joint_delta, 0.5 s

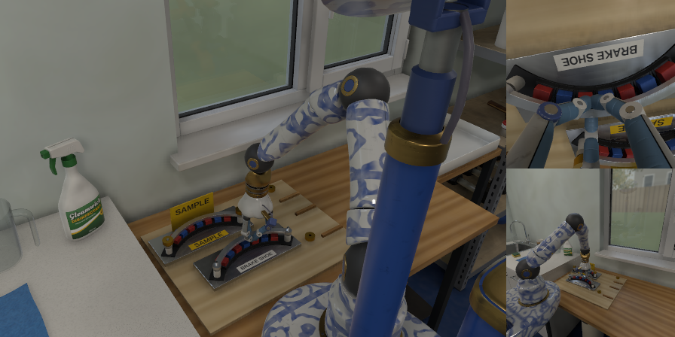R joints 40 45 42 113 -44 38 -23, 489 -38 66, 2 5 -100, 61 79 5, 6, tips 0 -5 146, 6 3 146, -18 11 146. Torso joints 568. Base. Camera -281 491 905, 69 -47 -55, -56 -83 1

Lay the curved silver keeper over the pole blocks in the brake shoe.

R500500500500500500499504t500498500i501501500m499500500 B500500500
